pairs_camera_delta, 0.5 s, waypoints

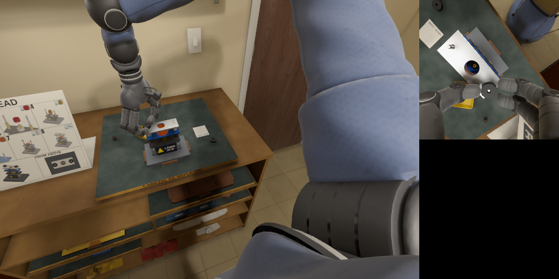R -221 -44 645, 0 71 70, -40 64 -66, 27, tips 0 -25 158, 15 24 160, -15 24 160. Base. Camera 588, 0 -71 -70

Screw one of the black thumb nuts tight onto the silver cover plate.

position x=-1 y=-1 z=+1 rotation rx=+0.3 ry=-37.9 rz=-37.2 grip=+1 thumb thumb_x=+0 thumb_y=+0 thumb_z=+0 index index_x=+0 index_y=+0 index_z=+0 middle middle_x=+0 middle_y=+0 middle_z=+0 | base forward=+0 left=+0 turn_left=+0.0
